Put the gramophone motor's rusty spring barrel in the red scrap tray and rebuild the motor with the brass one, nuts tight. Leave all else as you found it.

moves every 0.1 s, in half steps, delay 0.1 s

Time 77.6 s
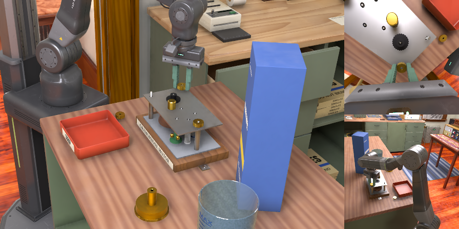C531 R510683591500600500403500523027e442589643

R497498502502378499500
R497498502500382500510
R497498502500402500500
R497498502502432499500
R497498502502486499500
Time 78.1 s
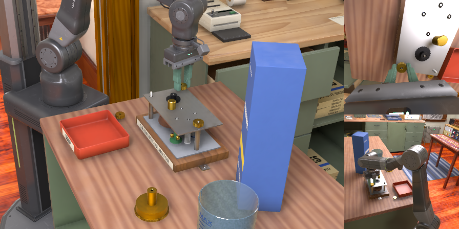C531 R510683591500600500428500430031e442588643

R498498501500538500500
R498500501500582500500
R498500501500610500500
R497498500500620500500
R498498501500622500500
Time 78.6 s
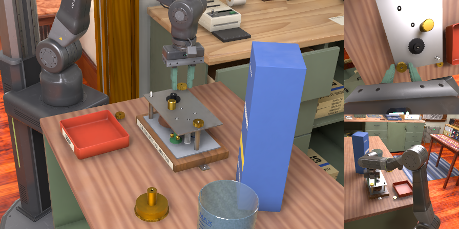C531 R510683591500600500402500481037e442588643

R498500501500622500500
R498500501500622500500
R498498501500622500500
R498498501500622500500
R497498502500622500500
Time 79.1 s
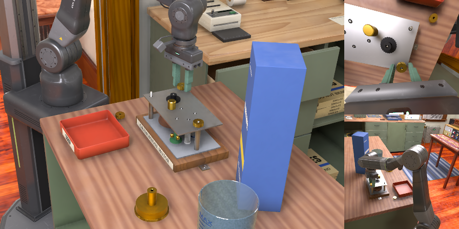C531 R510683591500600500440500580037e442588643

R497500500500622500500
R497498500500622500500
R498498501502624499500
R498498501502624499500
R498500501500622500500
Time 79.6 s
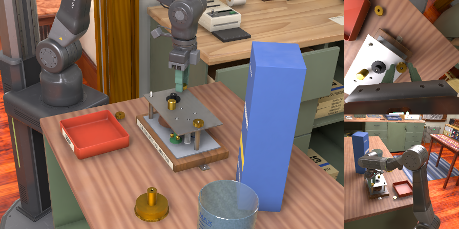C531 R510683591501600500546500589037e442588643

R498500501501622502500
R497498502500622500500
R497498500500622500500
R498498501500622500500
R498500501500622500500
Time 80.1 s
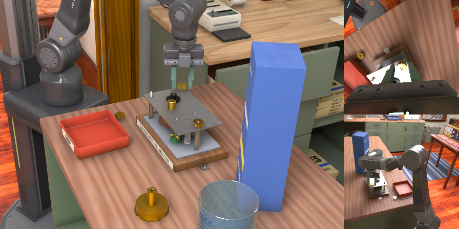C531 R510683591500600500600500497037e442588643

R498498501500618500463
R498498501500598500500
R498498501500570500500
R497498502499538498500
hold
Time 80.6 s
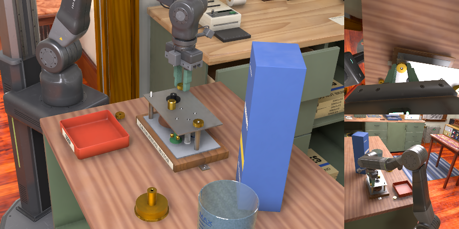C531 R510683591500600500563500422027e442589642

R497498502500502500500
hold
hold
hold
R497498502500474500500
R497498502500446500500
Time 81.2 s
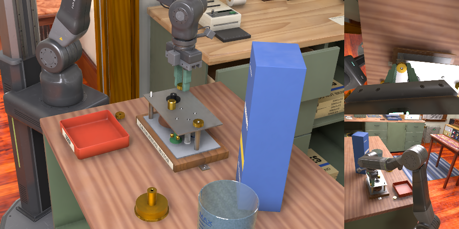C531 R510683591500600500560500420027e442588643

R497498502500414500500
R497498502500390500500
R498498501500378500500
R498498501500376500500
R498498501500376500500
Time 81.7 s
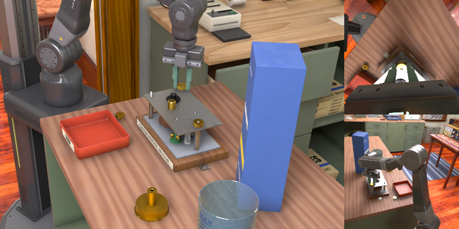C531 R510683591500600500599500487027e442588643

R498498501500376500500
R498498501502378499500
R498498501502378499500
R498498501500378500500
R498498501502378499500
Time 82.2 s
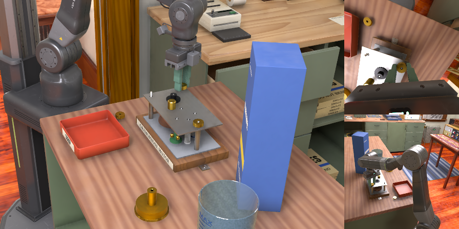C531 R510683591500600500554500584027e442589643

R498498501502378499500
R498498501500376500500
R498498501502376499500
R498498501502378499500
R497498502500378500500
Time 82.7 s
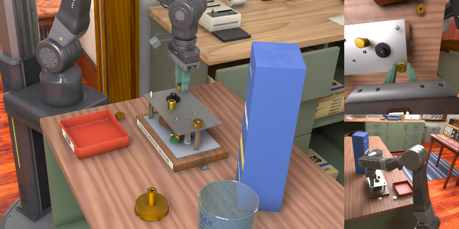C531 R510683591500600500447500585027e442588643

R497498502500378500500
R497498502500378500500
R497498502500378500500
R497498502500378500500
R497498502500382500510
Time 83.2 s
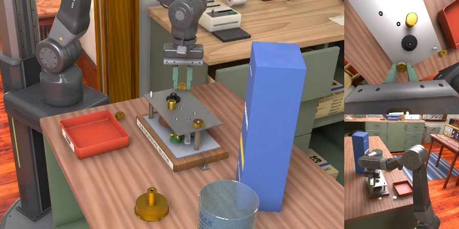C531 R510683591500600500402500478027e442588643

R497498502500402500500
R497498502500432500500
R498498501500486500500
R498498501500538500500
R498500501500582500500
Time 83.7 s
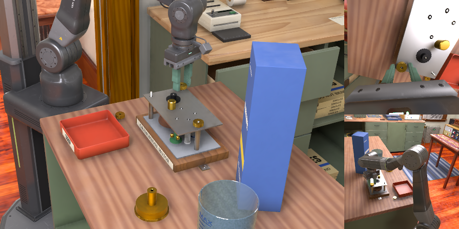C531 R510683591500600500431500428037e442588643

R498498501500610500500
R498498501500620500500
R497498500500622500500
R497500500500622500500
R498498501500622500500
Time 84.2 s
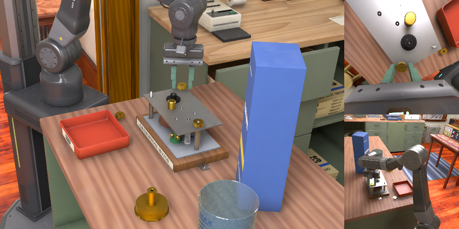C531 R510683591500600500401500514037e442588643

R498498501500622500500
R498498501500622500500
R498500501500622500500
R498500501500622500500
R498498501500622500500
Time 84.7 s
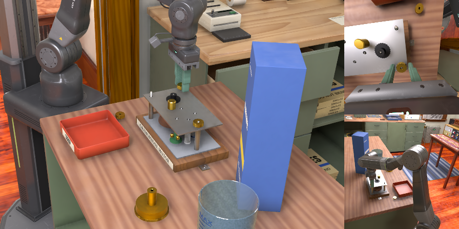C531 R510683591500600500470500595037e442588643

R497498502500622500500
R497498502500622500500
R497498500502622499500
R497498500502624499500
R498500501500624500500
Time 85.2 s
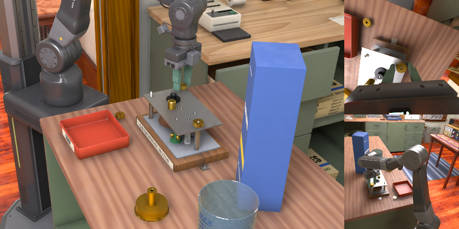C531 R510683591500600500573500569037e442588643

R498500501500622500500
R498498501500622500500
R498498501500622500500
R498498501500618500463
R498498501500598500500
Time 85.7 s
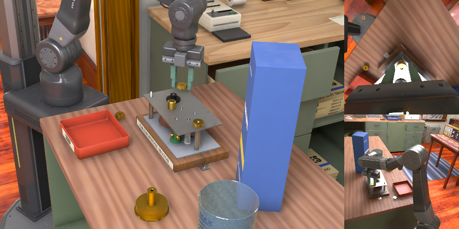C531 R510683591500600500589500454037e442588643

R497498500500570500500
R497498502500538500500
hold
hold
hold
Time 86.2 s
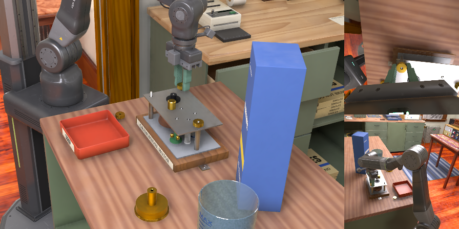C531 R510683591500600500561500420027e442588643

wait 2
R496498501500474500500
R496498501500446500500
R497498502500414500500
R497498502500390500500
R498498501500378500500
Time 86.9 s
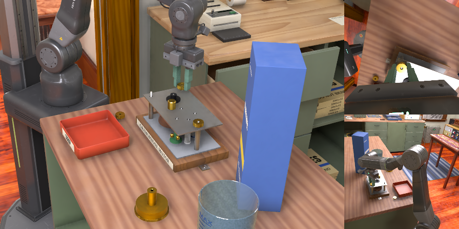C531 R510683591500600500584500446027e442588643

R498498501500376500500
R498498501500376500500
R498498501500378500500
R498496501500378500500
R498496501500378500500
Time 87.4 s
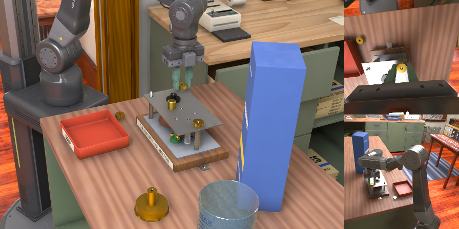C531 R510683591500600500585500553027e442588643

R497498500502378499500
R498498501502378499500
R498498501499378498500
R497498502499376498500
R497498502500376500500
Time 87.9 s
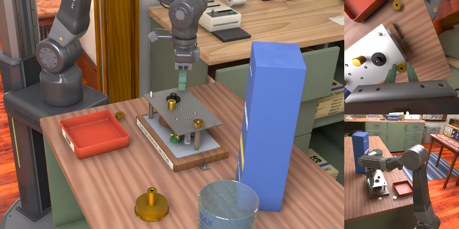C531 R510683591500600500489500599027e442588643

R498498501500378500500
R498498501500378500500
R498496501500378500500
R498496501499378498500
R497498502499378498500
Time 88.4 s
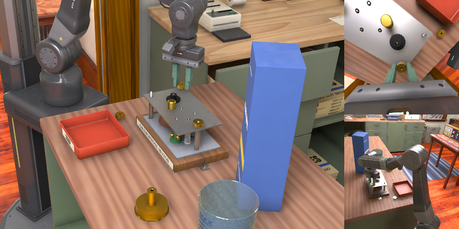C531 R510682591500600500406500533027e442588643

R497498502500378500500
R498498501500382500500
R498498501500402500500
R497498502500430500500
R498498501500462500500
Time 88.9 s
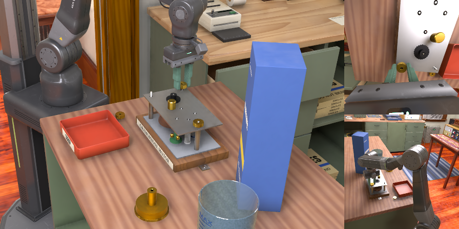C531 R510682591500600500424500434027e442588643

hold
hold
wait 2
R496498501
hold
hold
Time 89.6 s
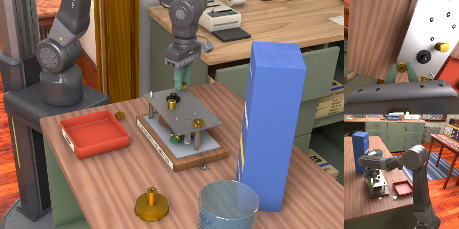C531 R510682591500600500436500423027e442588643

hold
R497484502500516500500
R496472505500538500500
R495472514500570500500
R495482521500594500500
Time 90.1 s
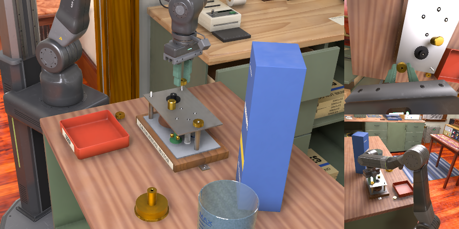C531 R510679592500600500423500437027e441588643

R495492534500608500500
R495496544500612500500
R494498554500612500500
R494498556500612500500
R494498554502612499500
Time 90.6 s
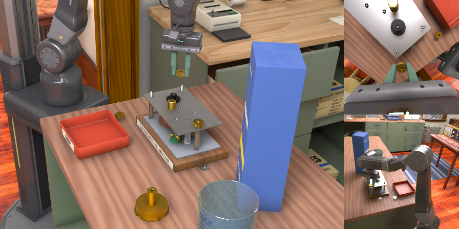C531 R509677604500600500408500540027e435585649

R494500549502612499500
R493508542501612502500
R496520535501612502500
R497548527500614500500
R498576521500614500500
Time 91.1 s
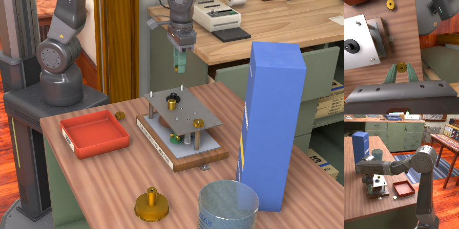C531 R508681614500600500477500597027e433584652

R498594514500612500500
R499598508500610500500
R498586504499600498500
R498570501499586498500
R498548501502556499500
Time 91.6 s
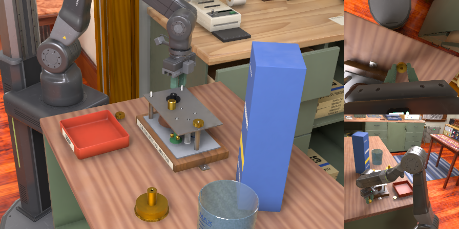C531 R508704616500600500567500574027e443588650

R497530500502526499510
R497512500499508498500
hold
R498500501500500500500
hold
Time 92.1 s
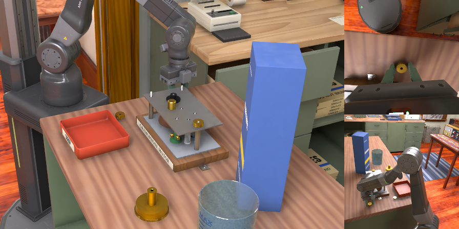C531 R508710616500600500580500560037e447589649

hold
hold
R497482500
R498464497500502500500
R501436487500510500500
R503414473500522500500
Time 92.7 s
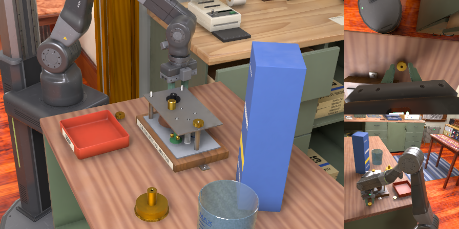C531 R508707616500600500581500559037e445589650

R506400451500540500500
R508398430500556500500
R512410412500574500500
R516430399500588500500
R517458394500596500500
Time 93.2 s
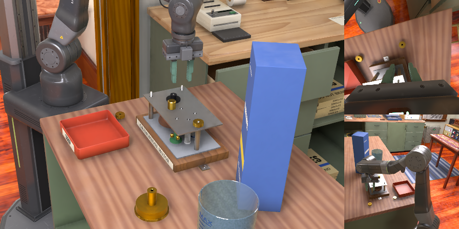C531 R510682601500600500598500521037e439587647

R515482392500600500500
R515496392500604500500
R517500394498604501500
R516500397498602501500
R515500402500602500500
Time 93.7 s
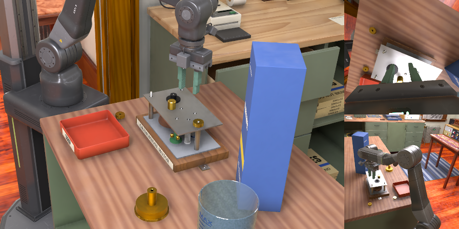C531 R515677573500600500575500434037e449594633

R512500412499604498500
R511498423497602500500
R507498435498594501500
R507500445500582500500
R507500458499566498500
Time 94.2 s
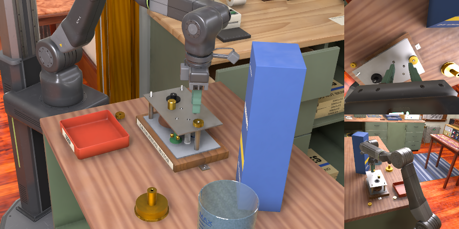C531 R519677550500600500493500400037e458604619

R505498469499548498500
R501504482500530500500
R500512493500516500500
R500508500
R498500501
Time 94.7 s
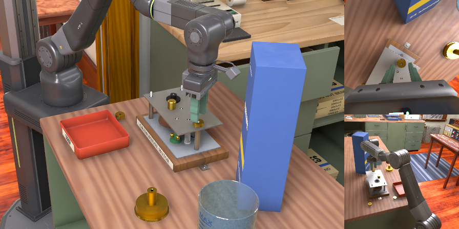C531 R520678542500600501454501411037e461609613

hold
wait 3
R500498503
R501498504
hold
hold
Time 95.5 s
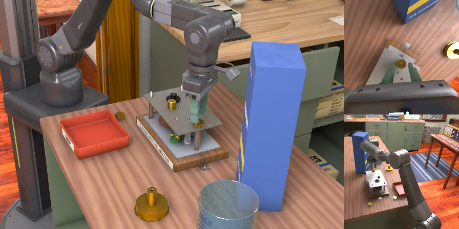C531 R520679542500600500454500411037e462609613

hold
R498510501
R497522500
R497526500
R497520502
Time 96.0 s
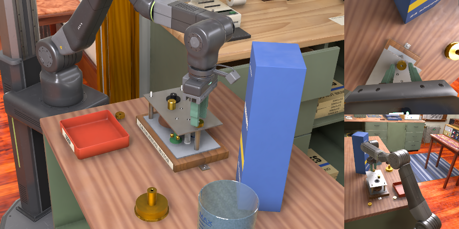C531 R520682542500600500454500411037e462609613

R498512504
hold
hold
R498498501500500500463
hold
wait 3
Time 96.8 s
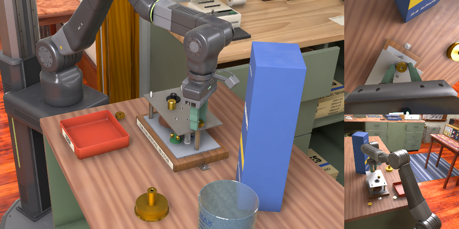C531 R520684542500600500454501411037e462609613

hold
hold
hold
R498498501500476500500
R498498501500448500500
R498498501500416500500
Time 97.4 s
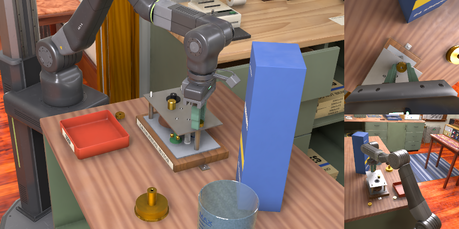C531 R520684542500600501465501406027e462609613

R498498501500392500500
R498498501499380498500
R498498501499378498500
R498498501499378498500
R500498503499378498500
